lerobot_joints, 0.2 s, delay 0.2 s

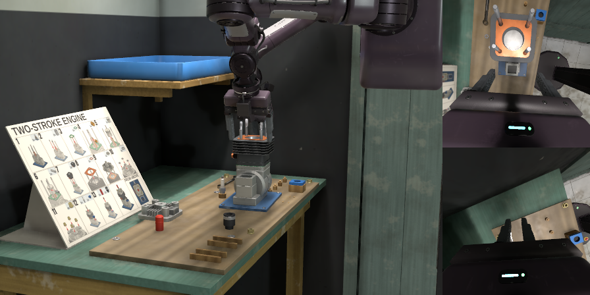R joints 100 40 -134 76 -69 6 -127, 516 -400 134, -9 -28 -96, -95 31 0, 22. L joints 93 26 -103 107 -58 1 -98, 427 -27 206, 2 -33 -94, -100 -4 0, 91. Torso joints 809. Base. Camera -92 1596 475, 34 -92 -17, -94 -35 0
{"right_j1.pos": 100.2, "right_j2.pos": 39.9, "right_j3.pos": -134.0, "right_j4.pos": 76.0, "right_j5.pos": -69.3, "right_j6.pos": 6.1, "right_j7.pos": -126.6, "right_grip.pos": 20, "left_j1.pos": 92.5, "left_j2.pos": 26.1, "left_j3.pos": -103.3, "left_j4.pos": 106.6, "left_j5.pos": -58.2, "left_j6.pos": 0.8, "left_j7.pos": -97.6, "left_grip.pos": 82, "t1.pos": 808.7, "forward.pos": 0.0, "left.pos": 0.0, "turn_left.pos": 0.0}

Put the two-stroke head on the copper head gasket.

{"right_j1.pos": 100.1, "right_j2.pos": 39.8, "right_j3.pos": -134.0, "right_j4.pos": 75.7, "right_j5.pos": -69.2, "right_j6.pos": 6.2, "right_j7.pos": -126.7, "right_grip.pos": 20, "left_j1.pos": 91.1, "left_j2.pos": 33.4, "left_j3.pos": -109.7, "left_j4.pos": 103.9, "left_j5.pos": -55.3, "left_j6.pos": 1.8, "left_j7.pos": -108.9, "left_grip.pos": 88, "t1.pos": 808.7, "forward.pos": 0.2, "left.pos": 0.0, "turn_left.pos": 0.0}
